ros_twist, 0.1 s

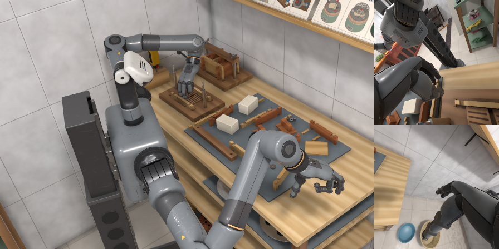R 462 -444 285, 1 -1 -100, 98 -20 1, 96, tips 17 -13 122, 29 106 123, 6 107 125, -13 40 67. L 333 418 139, -2 0 -100, 67 74 -2, 24, tips 17 -26 124, 25 -68 125, 6 -67 125, -13 -40 66. Base. Camera -14 -1152 1163, 16 78 -60, 95 -29 -12

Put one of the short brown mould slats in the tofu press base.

right_twist: {linear: {x: 0.000, y: 0.000, z: 0.000}, angular: {x: 0.00, y: 0.00, z: 0.00}}
right_gripper: {position: 0.096}
right_thumb: {thumb_x: 0.000, thumb_y: 0.000, thumb_z: 0.000}
right_index: {index_x: 0.000, index_y: 0.000, index_z: 0.000}
right_middle: {middle_x: 0.000, middle_y: 0.000, middle_z: 0.000}
right_ring: {ring_x: 0.000, ring_y: 0.000, ring_z: 0.000}
left_twist: {linear: {x: 0.069, y: -0.121, z: 0.021}, angular: {x: 0.06, y: -0.04, z: 1.05}}
left_gripper: {position: 0.024}
left_thumb: {thumb_x: 0.000, thumb_y: 0.000, thumb_z: 0.000}
left_index: {index_x: 0.000, index_y: 0.000, index_z: 0.000}
left_middle: {middle_x: 0.000, middle_y: 0.000, middle_z: 0.000}
left_ring: {ring_x: 0.000, ring_y: 0.000, ring_z: 0.000}
cmd_vel: {linear: {x: 0.000, y: 0.000}, angular: {z: 0.00}}
